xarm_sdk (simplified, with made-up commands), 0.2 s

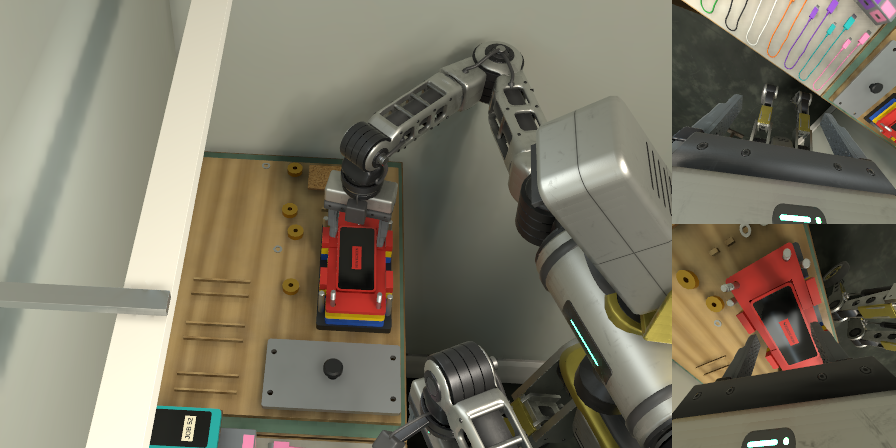R 272 -409 933, 0 0 -100, -85 53 0, 71. L 347 75 1076, 0 0 -100, 0 -100 0, 110. Base. Camera 655 486 2103, -23 -60 -76, -95 31 4
right.set_servo_cartesian([271.7, -409.2, 933.0, 180.0, 0.0, -121.8])
right.set_gripper_position(551)
left.set_servo_cartesian([346.7, 74.6, 1075.7, 180.0, 0.0, 0.0])
left.set_gripper_position(850)
base.move(0.0, 0.0, 0.0)

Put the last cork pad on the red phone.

right.set_servo_cartesian([265.7, -433.2, 942.0, 180.0, 0.0, -130.8])
left.set_servo_cartesian([346.6, 74.6, 1075.8, 180.0, 0.0, 0.0])
